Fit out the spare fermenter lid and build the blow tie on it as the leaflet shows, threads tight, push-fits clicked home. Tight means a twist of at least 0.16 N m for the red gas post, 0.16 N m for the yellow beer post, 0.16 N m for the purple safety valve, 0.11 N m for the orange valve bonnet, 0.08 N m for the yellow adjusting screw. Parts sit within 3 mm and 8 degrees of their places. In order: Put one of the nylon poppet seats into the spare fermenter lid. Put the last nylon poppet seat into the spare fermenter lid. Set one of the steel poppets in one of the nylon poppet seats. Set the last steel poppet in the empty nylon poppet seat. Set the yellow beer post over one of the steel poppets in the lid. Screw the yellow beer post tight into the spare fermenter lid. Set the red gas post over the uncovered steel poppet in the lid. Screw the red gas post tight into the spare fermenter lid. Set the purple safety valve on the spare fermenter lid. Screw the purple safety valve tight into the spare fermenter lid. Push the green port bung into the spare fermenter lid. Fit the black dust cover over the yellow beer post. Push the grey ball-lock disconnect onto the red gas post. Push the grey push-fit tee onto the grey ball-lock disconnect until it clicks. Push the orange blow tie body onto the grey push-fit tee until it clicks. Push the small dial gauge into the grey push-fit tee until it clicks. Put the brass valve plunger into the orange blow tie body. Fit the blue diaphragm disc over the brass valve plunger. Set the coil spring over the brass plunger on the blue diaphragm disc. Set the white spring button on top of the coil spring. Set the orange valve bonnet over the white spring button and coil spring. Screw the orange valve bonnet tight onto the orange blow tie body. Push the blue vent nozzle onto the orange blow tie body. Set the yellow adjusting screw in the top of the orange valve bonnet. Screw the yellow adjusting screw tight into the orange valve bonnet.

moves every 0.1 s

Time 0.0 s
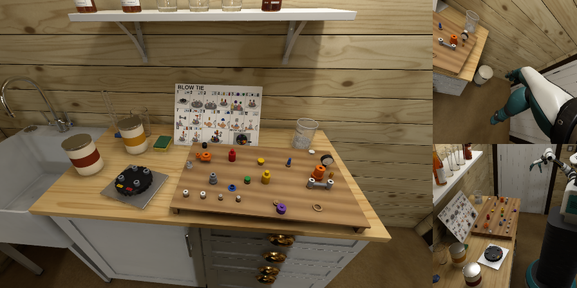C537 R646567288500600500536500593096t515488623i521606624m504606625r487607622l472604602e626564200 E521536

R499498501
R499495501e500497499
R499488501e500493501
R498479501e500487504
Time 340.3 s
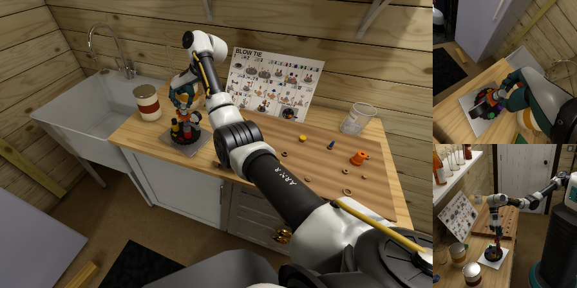C548 R472607395497600500400497506017t515531624i524563625m506563625r490543556l478542551e515581322 E479548

R499500498
R500501498
R500502498
R500501498
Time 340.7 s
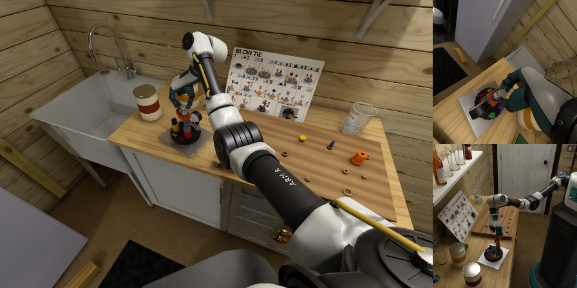C548 R472608395497600500400497506017t515531624i524563625m506563625r490543556l478542551e515582322 E479548

R499500498
hold
hold
hold
R500499498t500506499i500497500m500497499
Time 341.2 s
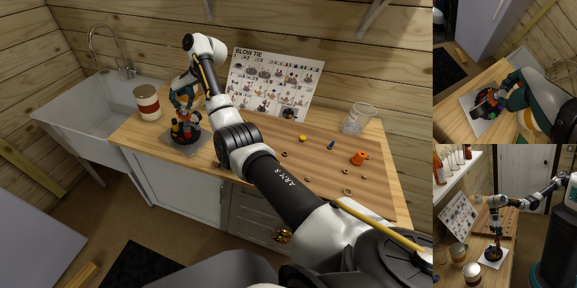C548 R472609395497600500400497506017t515531624i524563625m506563625r490543556l478542551e515582322 E479548

Rt500501500i500499500m500499500
Rt500498500i500502500m500502500
Rt500496500i500504500m500504500
R499499499t500493500i500508500m500507500r500499502l500499501
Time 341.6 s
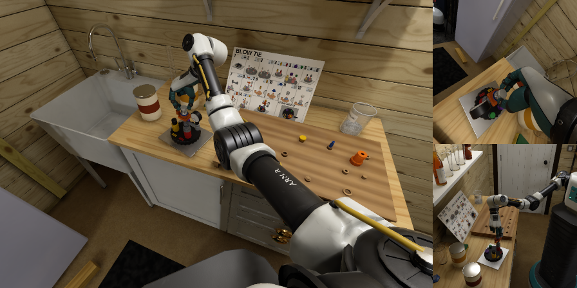C548 R472609395497600500400497506024t515528625i524566625m506567626r490543556l478542551e515582322 E479548

R499497499i500506500m500506500r500500504l501498505
R499489498i500503500m500503500r500499504l500499504
R499481498t501496500i500503500m500503500l501498504
R499476498t501494500i500505500m500505500r500497504l501499504
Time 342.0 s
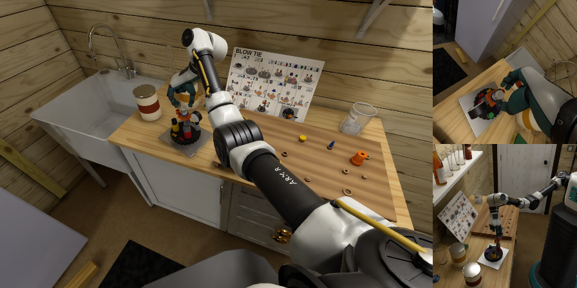C548 R472605395497600500400497506036t515522625i524572625m506572626r490542561l479539556e514581323 E479548

R499477498t500495500r500498504l501500504
R500485498r500499504
hold
Rr500500502l500500501
hold
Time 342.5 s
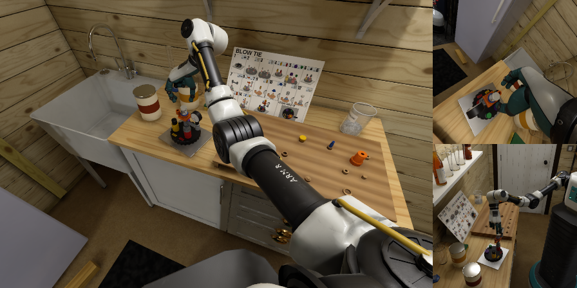C548 R472600395497600500400497506043t515518625i524576625m506576626r490540566l479539559e514578324 E479548

hold
B499499497
B498496487
B495492472
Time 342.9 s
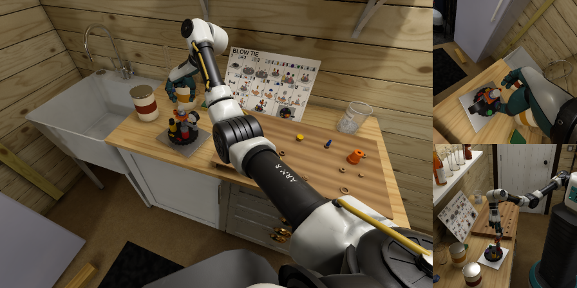C548 R473600395498600500400498506043t515518625i524576625m506576626r490540566l479539560e514578324 E479548

B492487457
B489484444
B488481436
B487479429
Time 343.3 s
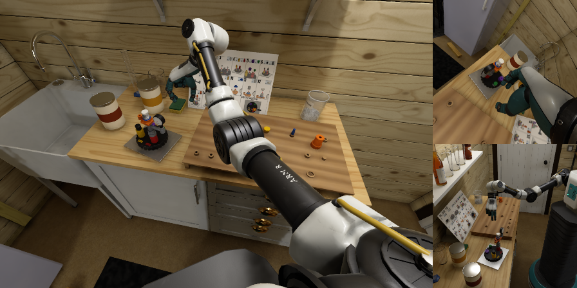C548 R473600395497600500400497506043t515518625i524576625m506576626r490540566l479539560e511579324 E479548

B486479426
B486479426
B486480429
B488482437
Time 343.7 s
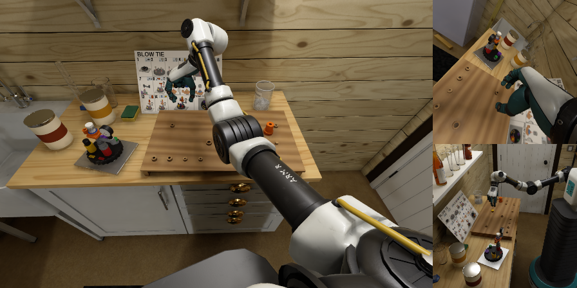C548 R472600395497600500400497506043t515518625i524576625m506576626r490540566l479539560e510578324 E479548

B490485446
B492488457
B495492471
B498496486
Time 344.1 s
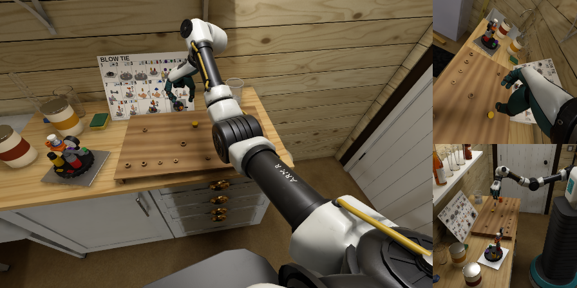C548 R472600395497600500400497506043t515518625i524576625m506576626r490540566l479539560e512578324 E479548

hold
hold
hold
hold
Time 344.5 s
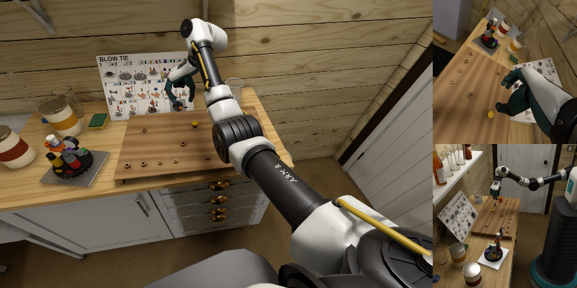C548 R472600395497600500400497506043t515518625i524576625m506576626r490540566l479539560e515578323 E479548

hold
hold
hold
hold
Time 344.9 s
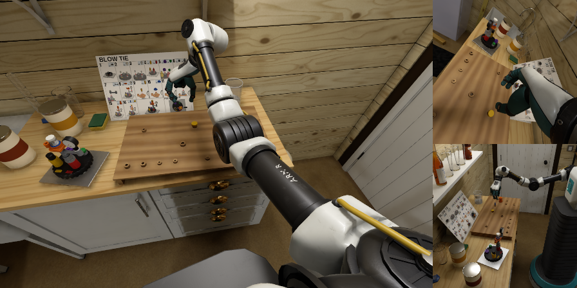C548 R472600395497600500400497506043t515518625i524576625m506576626r490540566l479539560e514578324 E479548

hold
hold
R510503500500502500500
R522509503500504500500
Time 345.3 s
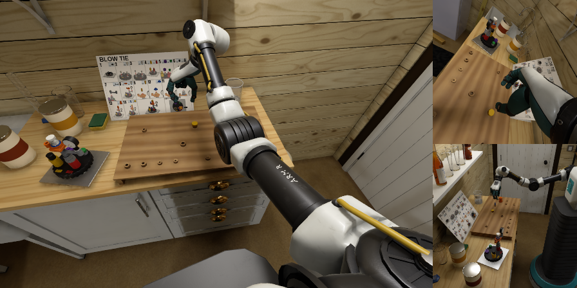C548 R475601396497600500400497508043t515518625i524576625m506576626r490540566l479539560e515579324 E479548

R537516506500506499500
R545519508500508499500
R549522509500509499500
R549522509500509500500
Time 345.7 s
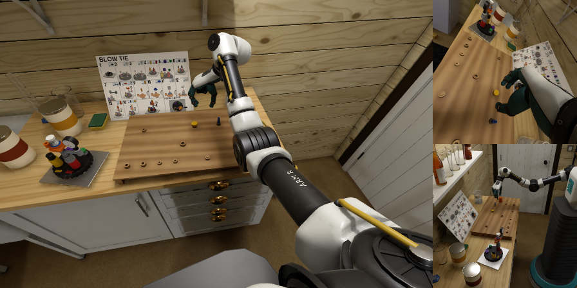C548 R493610399498600501402498519043t515518625i524576625m506576626r490540566l479539560e526587324 E479548

R549522509500509500500
R550521509500509499500
R550521509500509499500
R549522509500509499500
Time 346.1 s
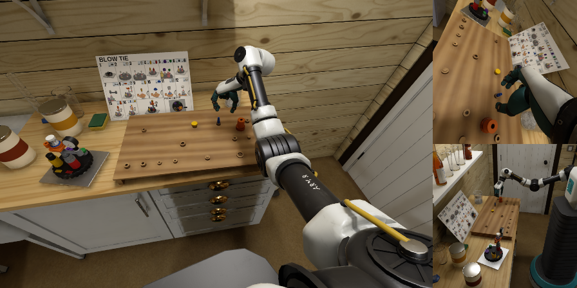C548 R514619404499600500405499531043t515518625i524576625m506576626r490540566l479539560e540592323 E479548

R547521508500509499500
R541519507500508499500
R528518505500505499500
R516518502
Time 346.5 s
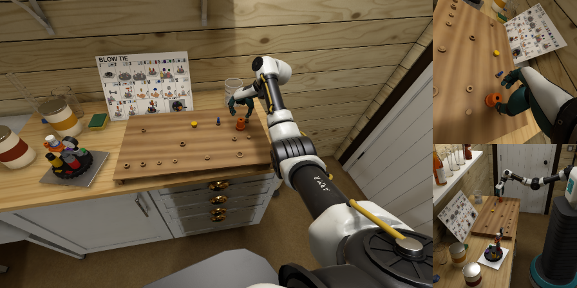C548 R528628407500600500408500540043t515518625i524576625m506576626r490540566l479539560e549593322 E479548

R506510500
hold
R499498498
R499498498
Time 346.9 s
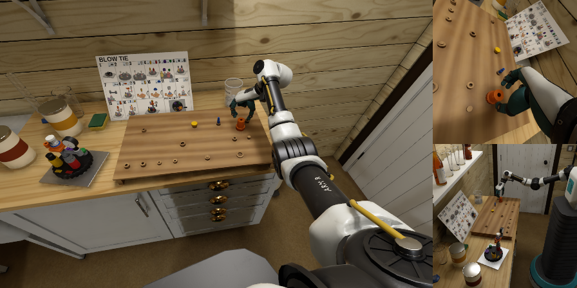C548 R530631407500600500408500540043t515518625i524576625m506576626r490540566l479539560e550593322 E479548

hold
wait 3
R498498498
hold
hold
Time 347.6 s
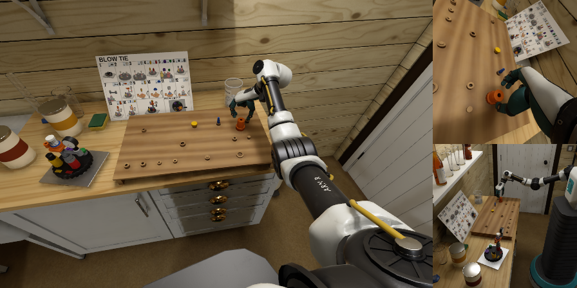C548 R529631407500600500408500540043t515518625i524576625m506576626r490540566l479539560e550593322 E479548

hold
R500502498
R500507498
R499511498
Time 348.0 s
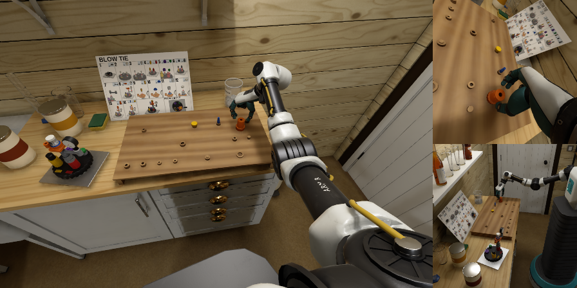C548 R530633407500600500408500540043t515518625i524576625m506576626r490540566l479539560e550594321 E479548

R499510498t500506500i500495500m500494500
R499507498
R500503498t500506500i500495500m500494500
Rt500505500i500495500m500494500
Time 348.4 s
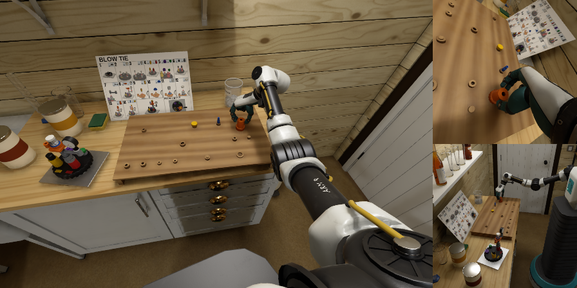C548 R529636407500600500408500540031t515524625i524570625m506569626r490540566l479539560e549595321 E479548

Rt500505500i500495500m500494500
Rt500505500i500495500m500494500
Rt500500499i500494500m500500499
Rt500508498i499497499m500496498r500500499l500500499
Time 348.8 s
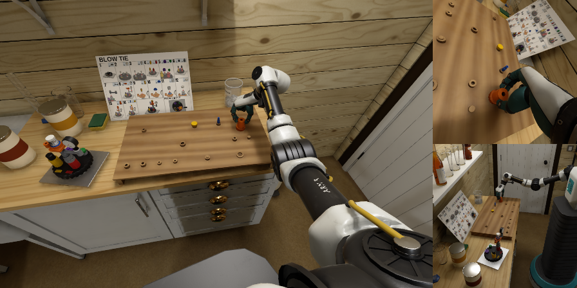C548 R530636407500600500408500540027t515524625i524565626m506566626r490540566l479539560e549595321 E479548

Rt501515496i499496498m500493497r500500497l500500497
Rt502516496l501500497
R499496498t501514497i499495499r500500497
R499486498t501513497r500500497l501501498
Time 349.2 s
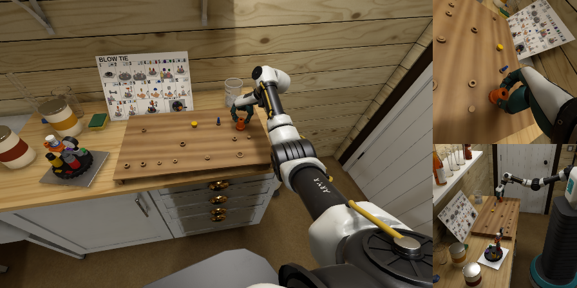C548 R529636407500600500408500540024t515527624i524567625m507566625r490540563l479539557e549595321 E479548

R499473498r500500497l500500498
R499459499r500500497l500500498
R499452498r500500497l500500498
R499449498
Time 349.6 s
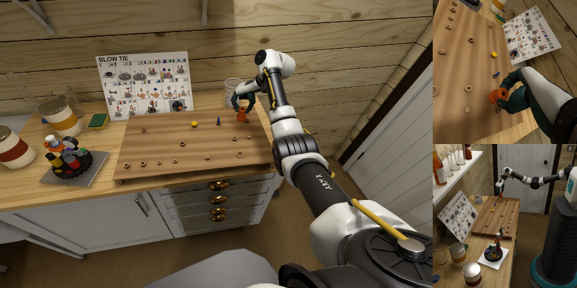C548 R529620407500600500408500540024t515527624i524567626m507566625r490540559l479540554e550592323 E479548

R499450498r500501498l500501498
R500449499
R500450498
R500457498r499501499l500501499
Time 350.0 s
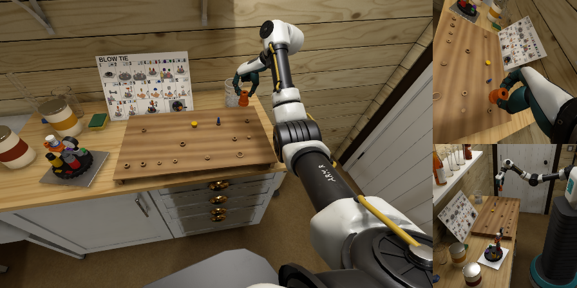C548 R530600407500600500408500540024t515527624i524567626m507566625r491541557l479541552e549584327 E479548

R499467498
R499481498
R499492498t500512497r500501499
hold
hold
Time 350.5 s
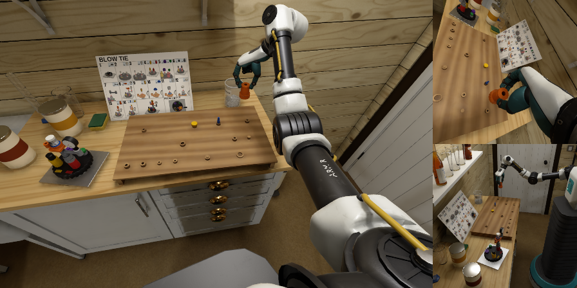C548 R530594407500600500408500540024t515527624i524567626m507566625r490542556l478542551e548579328 E479548

hold
hold
B500501505
B501502515
B502503527
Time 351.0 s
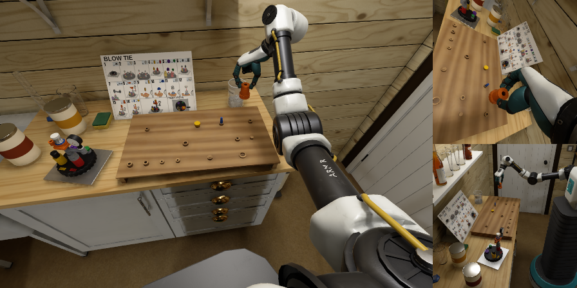C548 R529594407500600500408500540024t515527624i524567626m507566625r490542556l478542551e549579328 E479548

B503504537
B504505547
B504506556
B504507564
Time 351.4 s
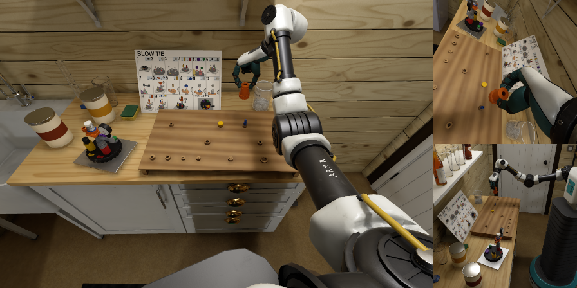C548 R529594407500600500408500540024t515527624i524567626m507566625r490542556l478542551e551579327 E479548

B505509570
B505509575
B505509579
B505509581
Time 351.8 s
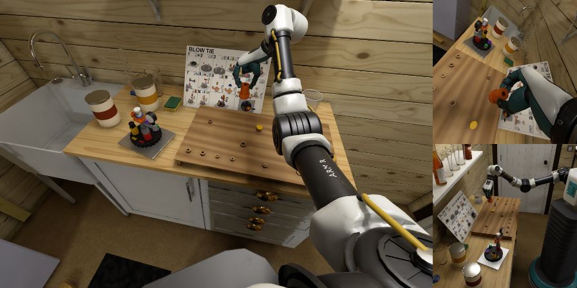C548 R529594407500600500408500540024t515527624i524567626m507566625r490542556l478542551e552579327 E479548

B506510582
B506509579
B506509577
B505509573
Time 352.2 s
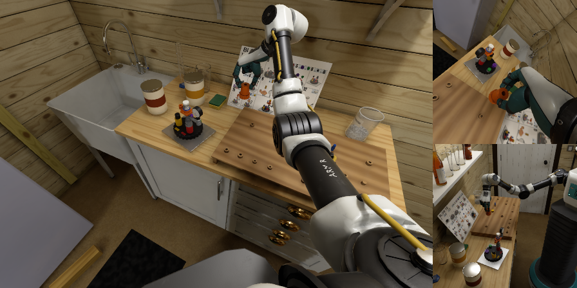C548 R529594407500600500408500540024t515527624i524567626m507566625r490542556l478542551e552579327 E479548

B504508567
B504507560
B504506551
B503505542
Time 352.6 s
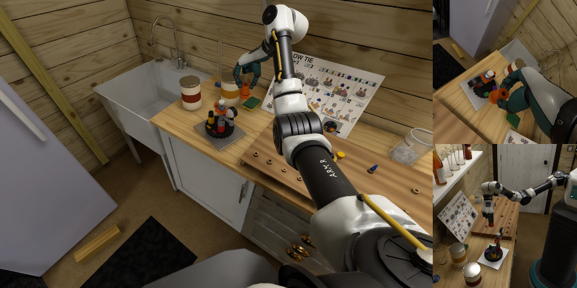C548 R530594407500600500408500540024t515527624i524567626m507566625r490542556l478542551e551579328 E479548

B502503532
B501502521
B501501510
hold
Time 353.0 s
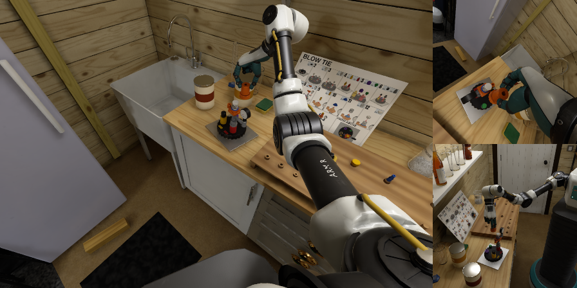C548 R530594407500600500408500540024t515527624i524567626m507566625r490542556l478542551e549579328 E479548

hold
hold
hold
R489497496
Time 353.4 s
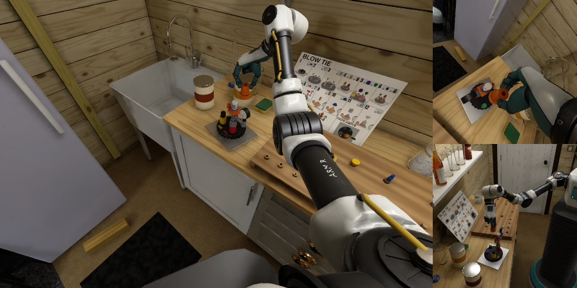C548 R529594407500600500408500540024t515527624i524567626m507566625r490542556l478542551e548579328 E479548

R480497494499501501500
R476497493
R478496493499501501500
R486497495
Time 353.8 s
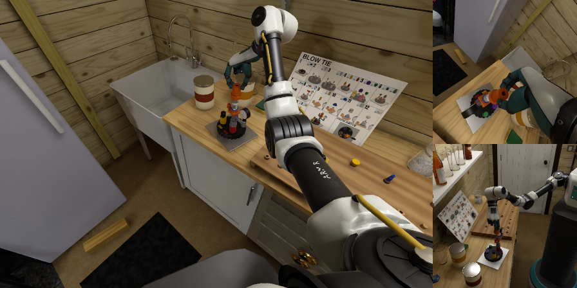C548 R521593405499600499409500541024t515527624i524567626m507566625r490542556l478542551e544581328 E479548

hold
hold
hold
hold
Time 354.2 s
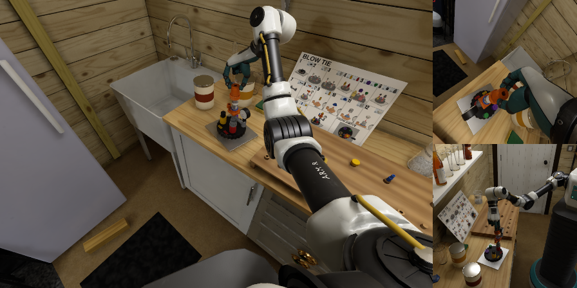C548 R520593405499600498409500541024t515527624i524567626m507566625r490542556l478542551e543581328 E479548

hold
hold
R500501495
R501506493
R502511494
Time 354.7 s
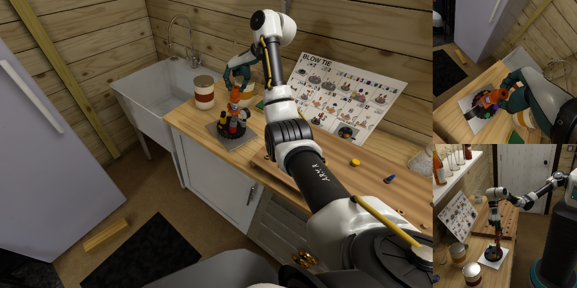C548 R521595403499600499409500541024t515527624i524567626m507566625r490542556l478542551e545583327 E479548

R501512497500501501500
R500513498t499512497i500494498m499494498r500501499
R499513498
R498513498
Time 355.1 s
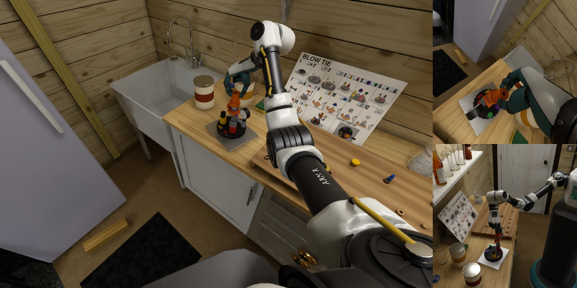C548 R521601403498600499409499542024t514527624i524565625m506566626r490543556l478542551e546587325 E479548

R498512498
R499508499
hold
R500500498
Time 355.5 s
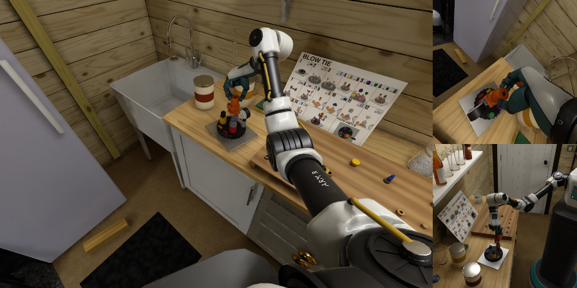C548 R521605403498600498409499542024t514527624i524565625m506566626r490543556l478542551e546589324 E479548

R499500498
R499501498t502512497
R499500499t502513497m500493498
Rt502515497i499495499m500492498
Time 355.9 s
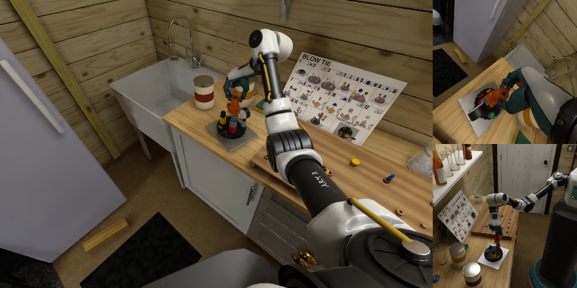C548 R521605404498600499409499542024t515527624i524565625m506566626r490543556l478542551e546589324 E479548

Rt502516495i499494498m500492497
Rt501517495i498493498m500491497
hold
Rm500492497
